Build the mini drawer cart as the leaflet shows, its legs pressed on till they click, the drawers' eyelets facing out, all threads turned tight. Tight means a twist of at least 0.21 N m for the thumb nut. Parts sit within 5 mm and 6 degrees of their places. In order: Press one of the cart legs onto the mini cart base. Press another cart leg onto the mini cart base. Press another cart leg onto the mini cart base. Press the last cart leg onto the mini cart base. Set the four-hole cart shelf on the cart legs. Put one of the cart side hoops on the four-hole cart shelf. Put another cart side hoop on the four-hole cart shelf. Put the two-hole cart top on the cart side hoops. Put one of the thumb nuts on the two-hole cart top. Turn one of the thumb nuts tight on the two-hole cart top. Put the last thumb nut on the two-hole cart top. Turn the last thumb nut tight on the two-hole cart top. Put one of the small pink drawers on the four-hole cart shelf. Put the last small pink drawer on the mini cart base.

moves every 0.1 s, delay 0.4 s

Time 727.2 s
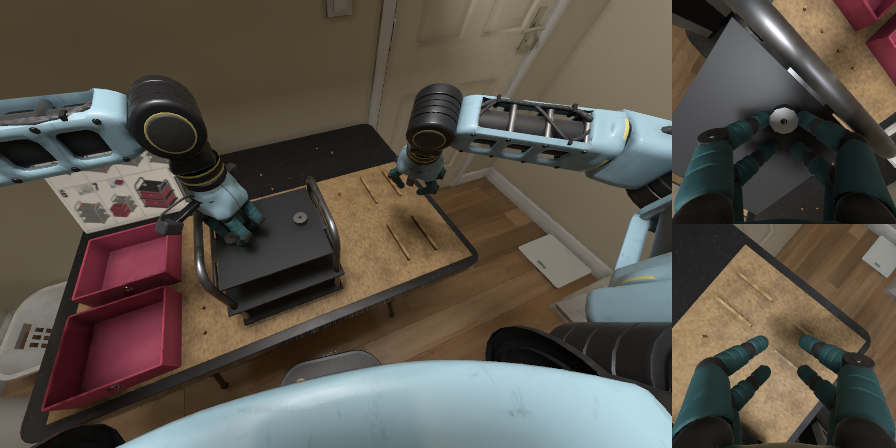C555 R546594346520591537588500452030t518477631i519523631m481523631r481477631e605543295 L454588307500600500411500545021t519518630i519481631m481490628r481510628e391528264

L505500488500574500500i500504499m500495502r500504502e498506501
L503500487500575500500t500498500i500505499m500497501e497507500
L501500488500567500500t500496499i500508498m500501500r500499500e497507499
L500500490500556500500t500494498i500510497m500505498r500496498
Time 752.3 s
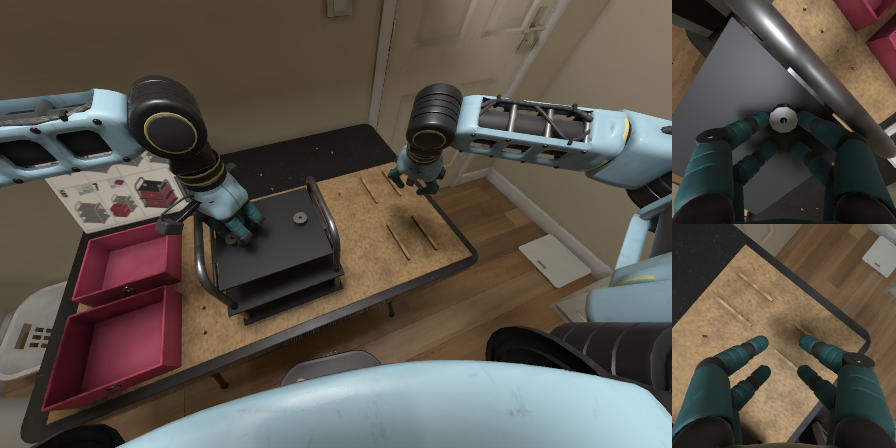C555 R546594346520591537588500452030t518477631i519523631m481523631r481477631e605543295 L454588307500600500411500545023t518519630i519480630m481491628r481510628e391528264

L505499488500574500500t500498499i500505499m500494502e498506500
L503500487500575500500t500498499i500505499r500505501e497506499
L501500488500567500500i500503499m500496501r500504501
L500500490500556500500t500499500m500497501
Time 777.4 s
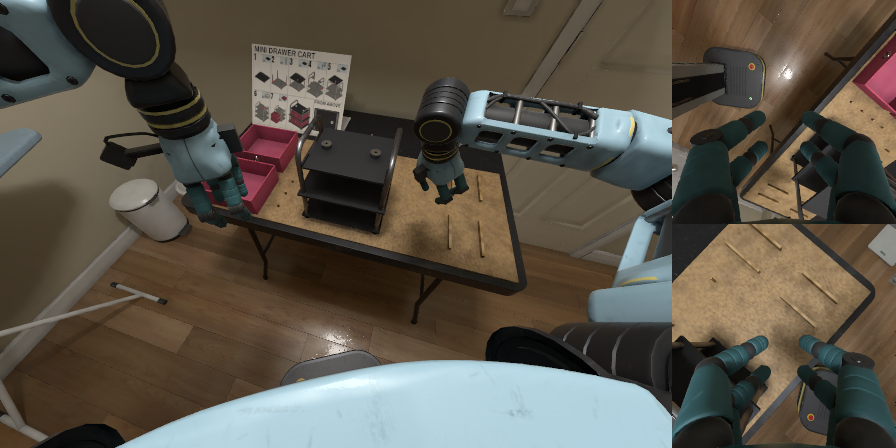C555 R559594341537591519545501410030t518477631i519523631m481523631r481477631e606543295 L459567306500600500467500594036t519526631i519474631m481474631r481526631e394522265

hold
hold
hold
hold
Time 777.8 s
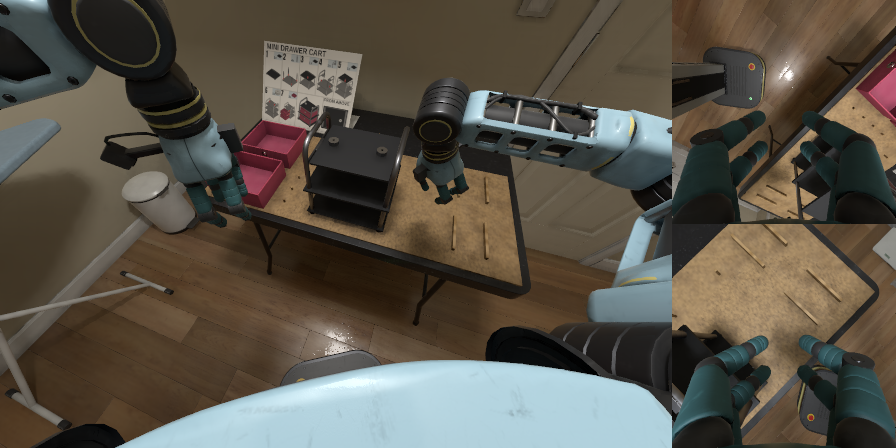C555 R559594340538591519545500411030t518477631i519523631m481523631r481477631e606543294 L459567305500600500467500594036t519526631i519474631m481474631r481526631e395522264

hold
L497503504500495499500t500496500i500505500m500505500r500495500
L494507508500490498500i500504500m500503500r500496500
L490512514500484497500t500492498i500514496m500513496r500486496
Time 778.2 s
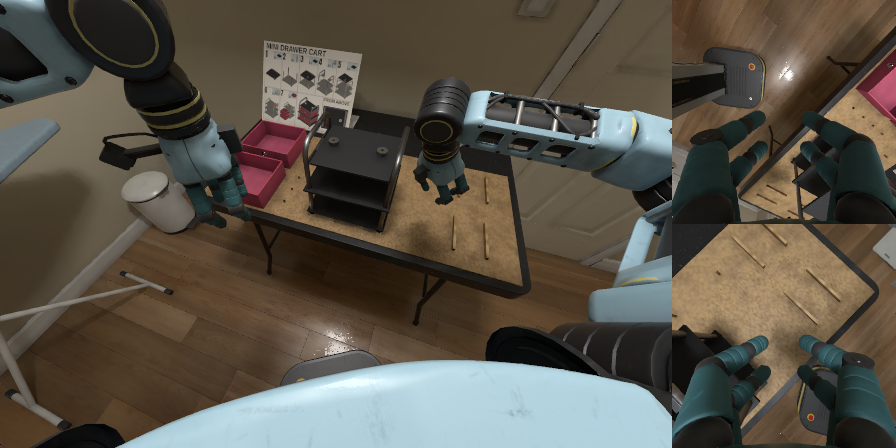C555 R559593340537591519545501410030t518477631i519523631m481523631r481477631e606543294 L459567305500600500467500594036t519526631i519474631m481474631r481526631e394522265

L487516518500480496500t500496500i500505500m500504500r500495500
L485518521500477496500t500496500i500505500m500504500r500496500
L485518522501476495500t500498501i500502501m500501501r500498501
L484518522501475495500t500497501m500503501
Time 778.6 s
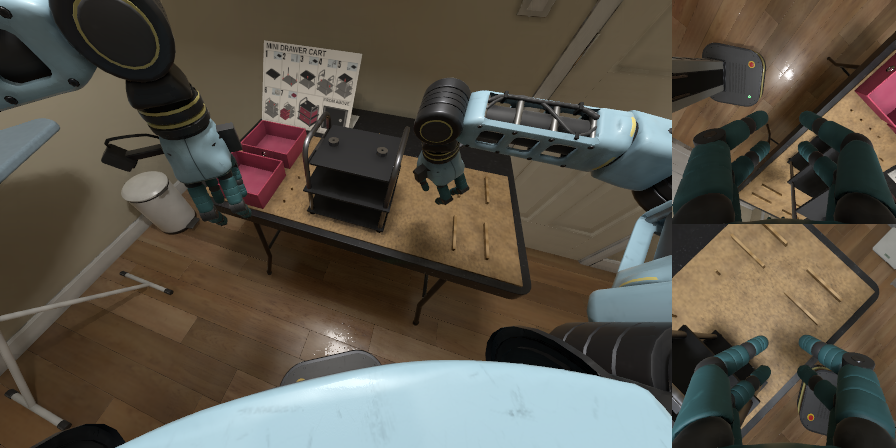C555 R559594340537591519545501411030t518477631i519523631m481523631r481477631e606543294 L457569307502600500459501591027t519521631i519478631m481478631r481521631e394523264

L485518522501475495500t500493498i500512496m500511497r500488496e495508498
L485518522500475495500t500482492i500528486m500527487r500472486e496507499
L485519522500475496500t500495498i500507498m500506498r500494498
L485519522500475495500t500504502i500492503m500493503r500508503
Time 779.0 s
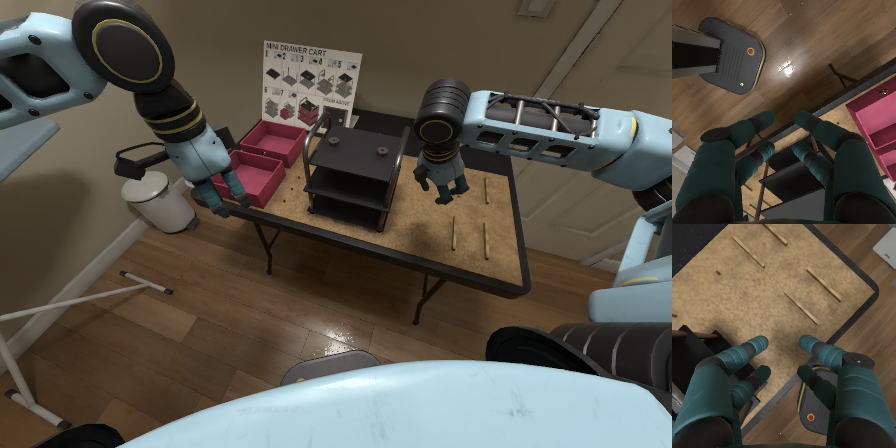C555 R559594340537591519545500411030t518477631i519523631m481523631r481477631e606543294 L453575314507600501438504578017t519517631i519484631m481483630r481516631e392527264

L485519523501475495500i500488505
L485518522501475495500
L485518522501475496500t500502501r500504502
L485519522501475496500
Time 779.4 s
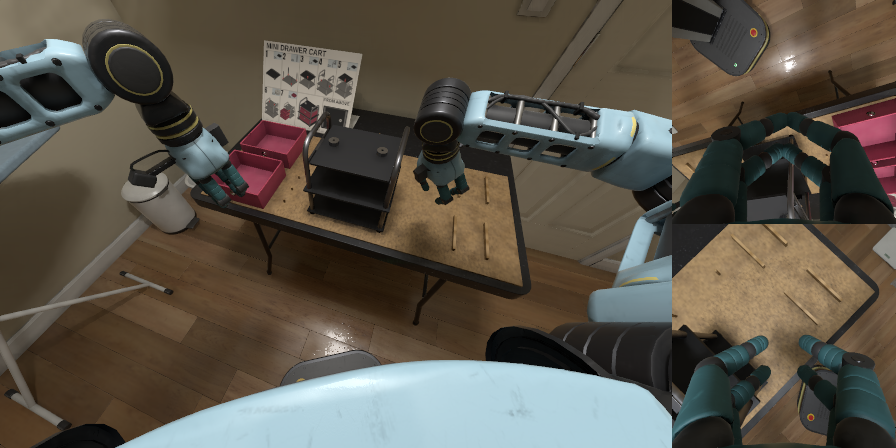C555 R559594340537591519545501411030t518477631i519523631m481523631r481477631e606543294 L449581322512599503419508559000t519510629i519494627m481492628r481507628e390530264

L485519522501475496500
L485519522501475495500e500507503
L485518522501475495500e501505503
L485518522500475495500
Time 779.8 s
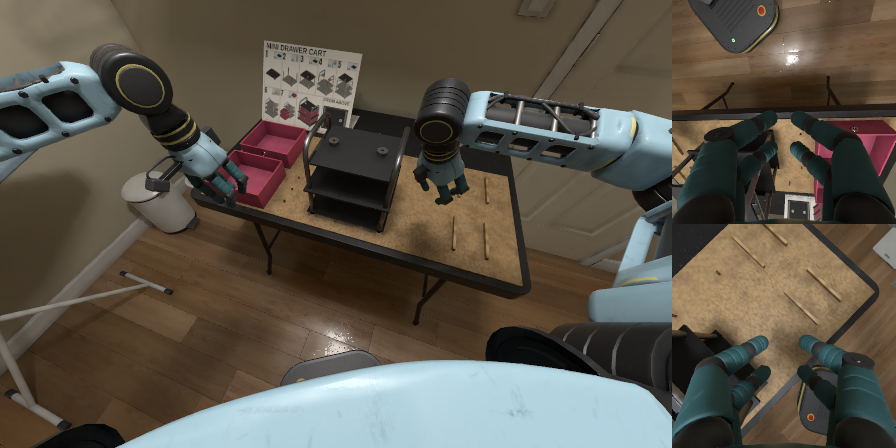C555 R559594340537591519545501411030t518477631i519523631m481523631r481477631e606543294 L444587329515599507407512535013t519515631i519485631m481485631r481515631e390533264

L485518522500475495500
L485518523500475495500
L485519523501475495500
L485519522501475496500
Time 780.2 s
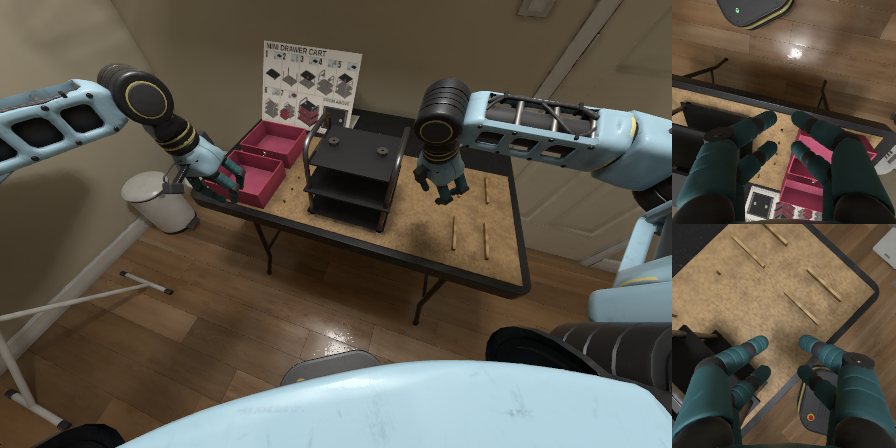C555 R559594340538591519545501411030t518477631i519523631m481523631r481477631e607543294 L439593337518598511402517509014t519515631i519485631m481485631r481516631e390535265

L486519522501475496500
L486519522501475496500
L486518522501475495500
L486518522501475495500e507509510
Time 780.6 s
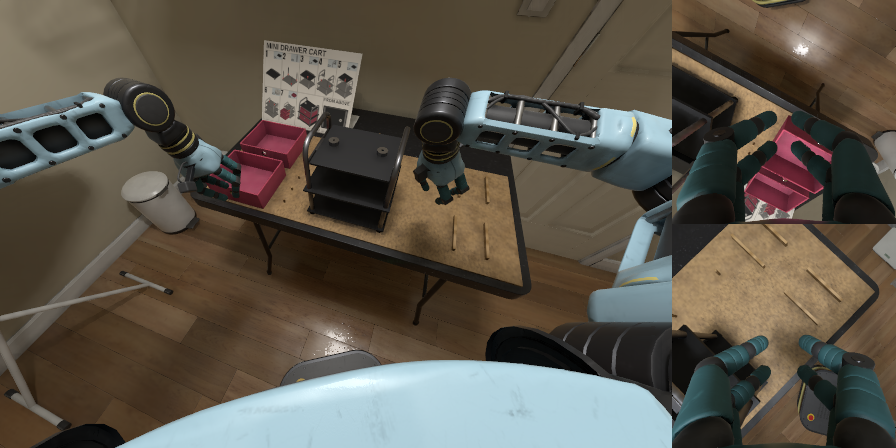C555 R559593340537591519545501411030t518477631i519523631m481523631r481477631e607543294 L435599344520597516404522482014t519515631i519485631m481485631r481516631e390538267

L486518522501475495500e508507510
L486518522501475495500
L485518522501475495500
L486518522501475496500
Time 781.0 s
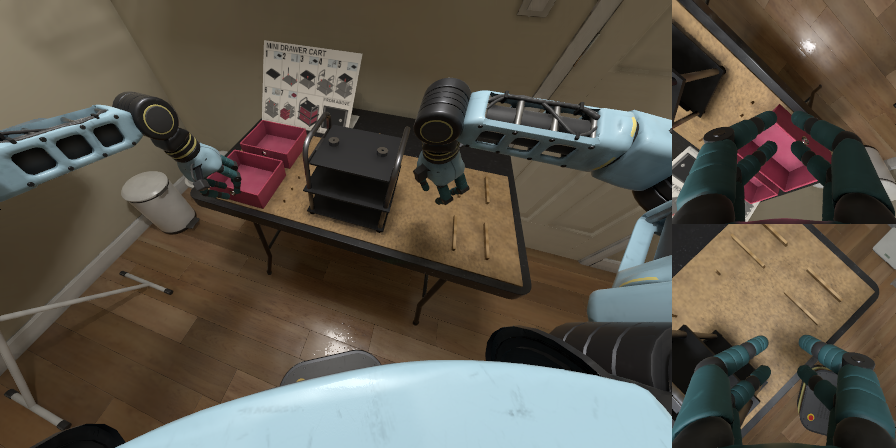C555 R559593340538591519545501411030t518477631i519523631m481523631r481477631e607543294 L430605352519596522414527457014t519515631i519485631m481485631r481516631e392541269

L486519522500475496500
L486518522500475496500
L486518522501475495500
L487518522501476495500
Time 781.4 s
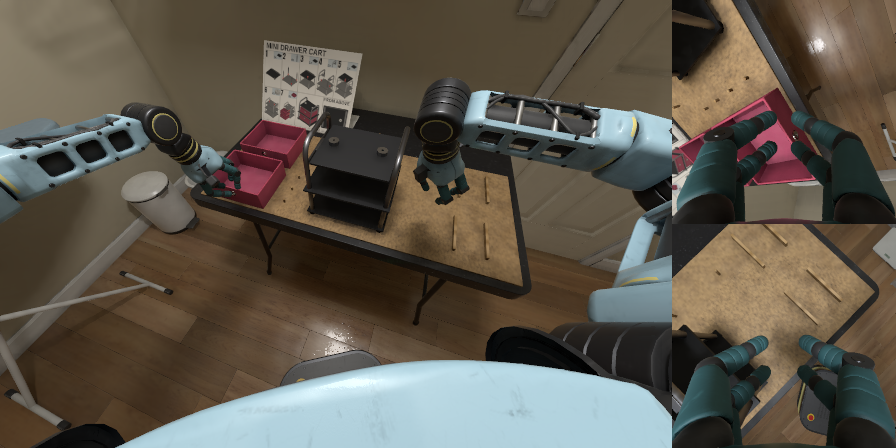C555 R559593340538591519545501411030t518477631i519523631m481523631r481477631e607543294 L425611359518595527430531435014t519515631i519485631m481485631r481516631e394544272

L488517521501477496500
L490514517501481497500
L492510513501485498500
hold
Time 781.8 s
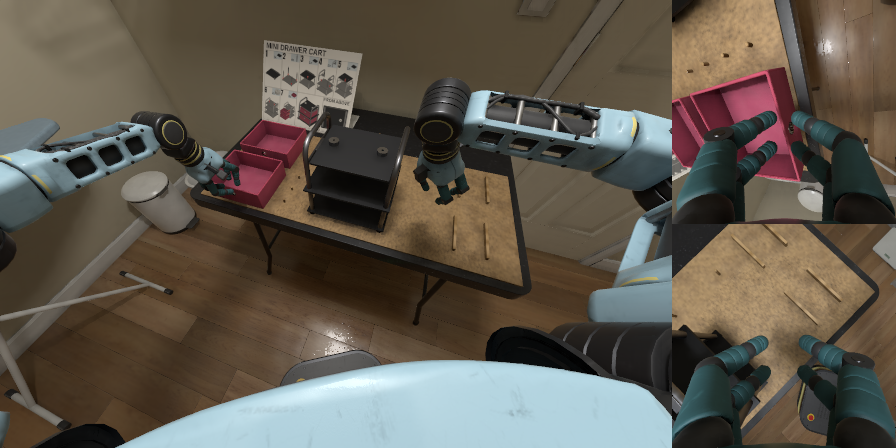C555 R559593340538591519545501411030t518477631i519523631m481523631r481477631e607543294 L421616367515594531452534419014t519515631i519485631m481485631r481516631e398548276

L497502503501495499500
hold
L500500499
hold
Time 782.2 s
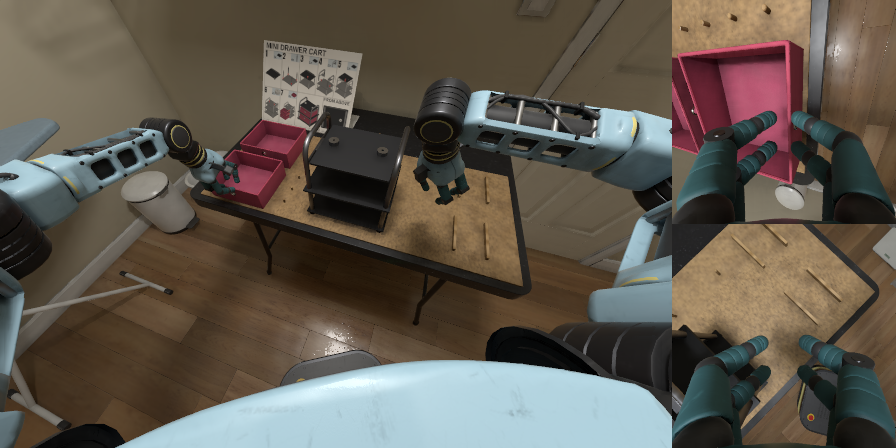C555 R559593340538591519545500411030t518477631i519523631m481523631r481477631e606543293 L418621371512593533468536412014t519515631i519485631m481485631r481516631e402551279

hold
hold
L499506498
L497513498499499500500e506505503
L497518498
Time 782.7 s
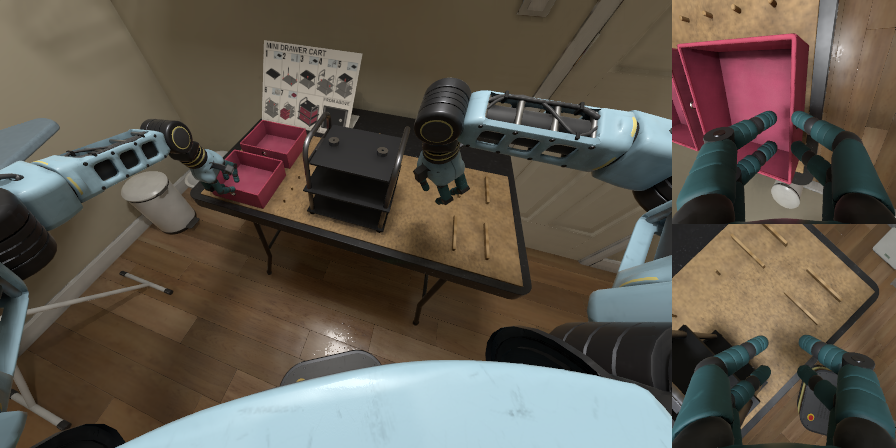C555 R559593340538591519545500410030t518477631i519523631m481523631r481477631e607543294 L418621372512593534470536412014t519515631i519485631m481485631r481516631e402551279

L498518498
L499517498500500501500
L499514498
L500510498
hold
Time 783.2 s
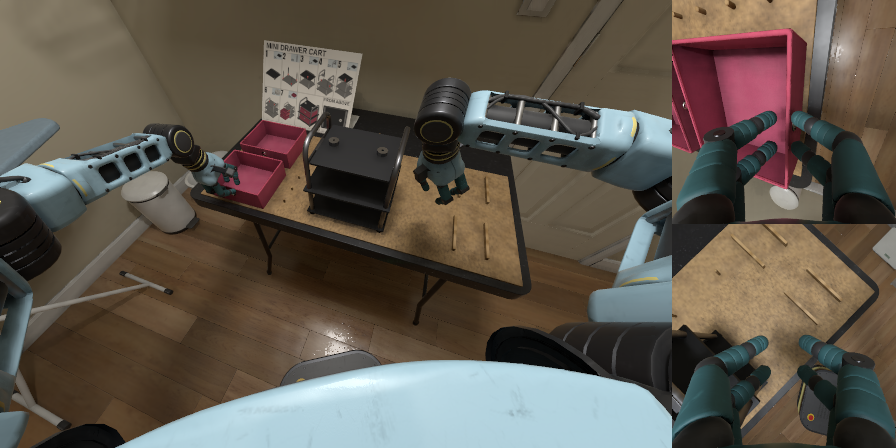C555 R559593340538591519545501411030t518477631i519523631m481523631r481477631e607543294 L417625372512593533471535411014t519515631i519485631m481485631r481516631e403553279

hold
hold
hold
hold
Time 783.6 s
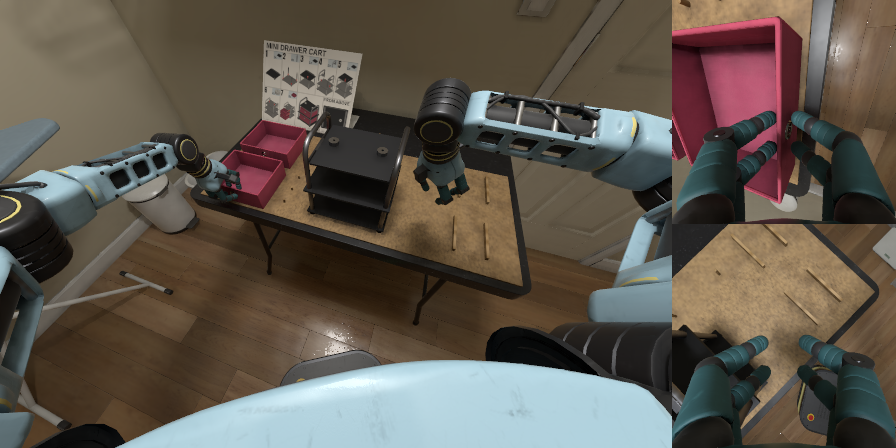C555 R559594340538591519545500411030t518477631i519523631m481523631r481477631e607543293 L417629372511594533470535411014t519515631i519485631m481485631r481516631e404555280

hold
Lt500495500i500505500m500504500r500494500
hold
Lm500505500
Lt500495500i500505500m500505500r500494500
Lt500495500i500505500m500505500r500494500
Lt500497500i500505500m500505500r500499500
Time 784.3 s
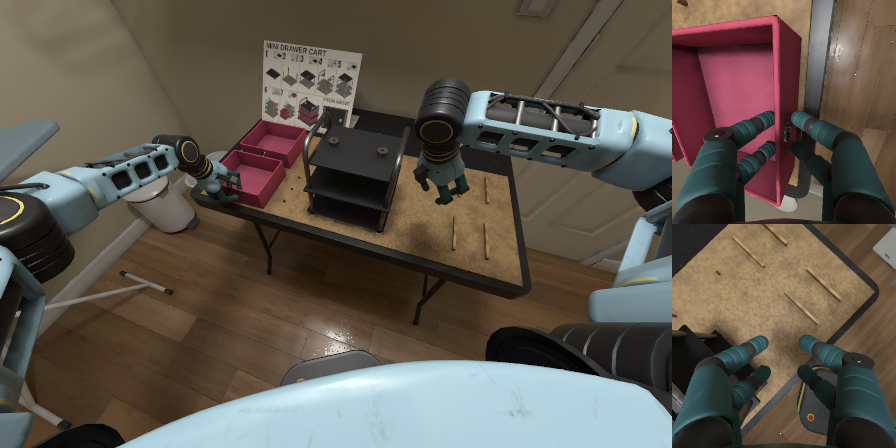C555 R559594340538591519545500410030t518477631i519523631m481523631r481477631e607543294 L417630372511594534470535411010t519513631i519487631m481486631r481513631e404555280

Lt500497498i500506497m500506497r500493497
Lt500491495i500516492m500515492r500484491
Lt500485491i500524486m500523486r500475485
Lt500484492i500524486m500524486r500475485
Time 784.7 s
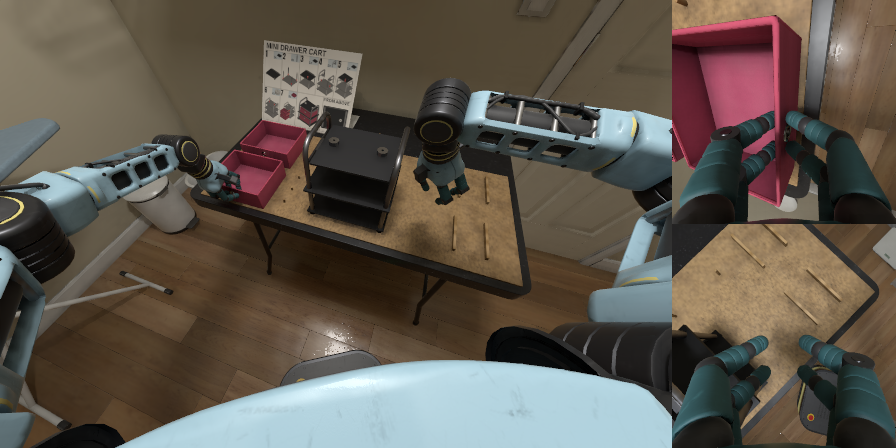C555 R559594340538591519545501410030t518477631i519523631m481523631r481477631e607543294 L417630372511594534470535411002t519509632i519490632m481490632r481509632e404555280

L500495499
L500489499t500486493r500477486
L500478499
L500466499i500523486
L500454498
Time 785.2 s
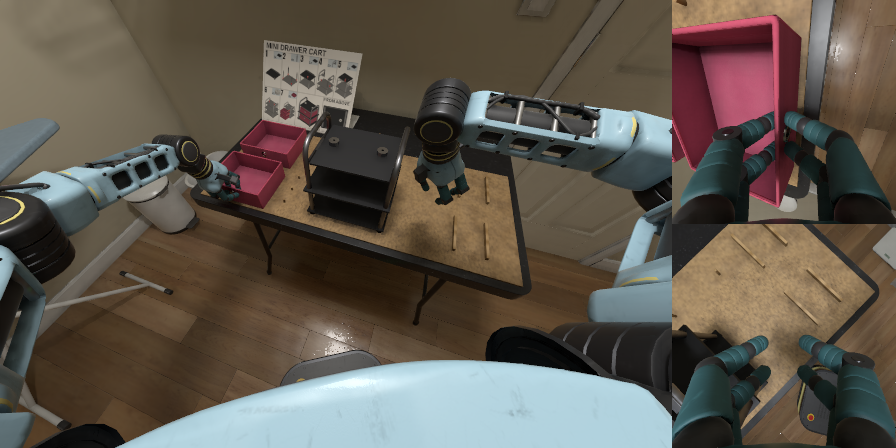C555 R559594340538591519545500411030t518477631i519523631m481523631r481477631e607543293 L417630371511594533470535411000t519507630i519492631m481492631r481507630e404555280

L502445496e493472495
L506439492
L511435487
L516434481
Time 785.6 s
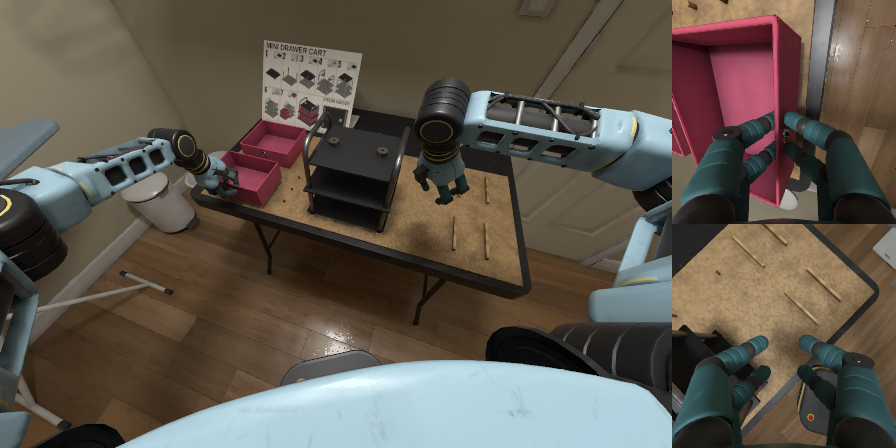C555 R559594340538591519545500410030t518477631i519523631m481523631r481477631e607543293 L417623372511594533470535411000t519507630i519492631m481492630r481507630e402551279

L519433477e490466486
L521433475e492467485
L522433474e495468486
L524434472e497469486
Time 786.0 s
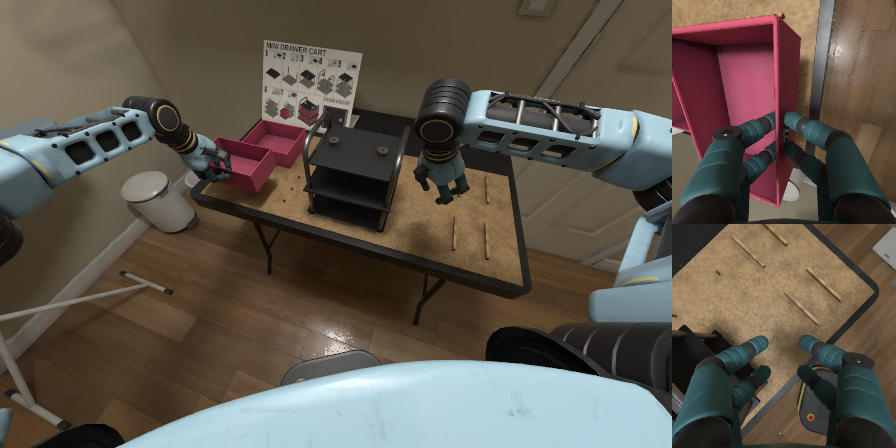C555 R559593340538591519545500410030t518477631i519523631m481523631r481477631e607543293 L419604369511594534470535411000t519507630i519493630m481493630r481507630e399541275

L527436470
L530440467499500500500
L534447462
L539456456498500500500
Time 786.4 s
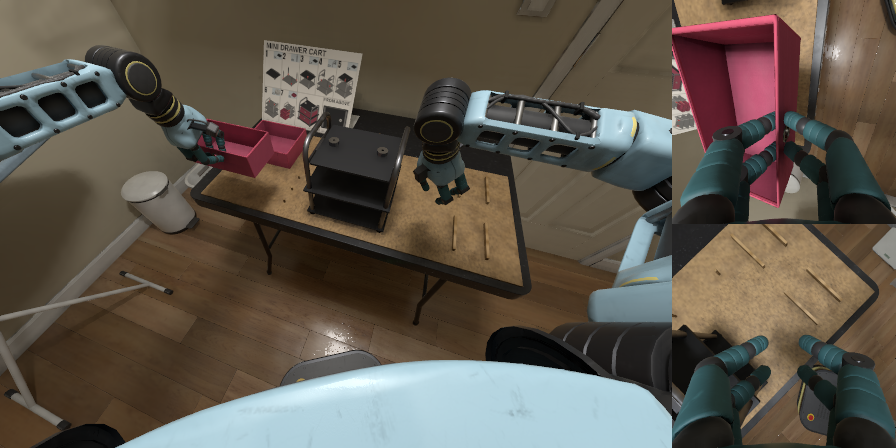C555 R559593340538591519545500410030t518477631i519523631m481523631r481477631e607543294 L425584362511593534470536411000t519507630i519493630m481493630r481507630e396530270

L543465452e500479485
L546476448e500480485
L548485446e501482487
L550494444e502485490
